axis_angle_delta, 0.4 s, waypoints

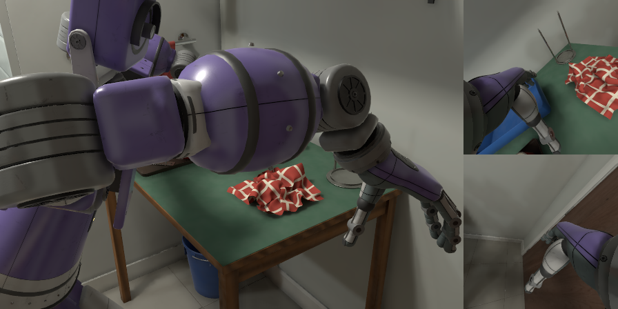R 507 -304 1100, 0 0 -100, 100 0 0, 96, tips 15 -12 123, 21 106 124, 4 106 125, -13 107 122. L 328 507 943, 8 3 -100, -96 -28 -9, 96, tips 17 31 114, 24 -130 110, 4 -120 123, -13 -118 118. Base. Camera 275 -794 1461, 4 90 -43, 100 -6 -2

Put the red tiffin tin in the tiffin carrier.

right position: 0.0 0.0 0.0
left position: -10.0 10.4 -5.2; rotation: 0.10 -0.22 0.97 5.7; thumb: 0.0 0.0 0.0; index: 0.0 0.0 0.1; middle: 0.0 0.0 0.0; ring: 0.0 0.0 0.0
base: 0.0 0.0 0.0
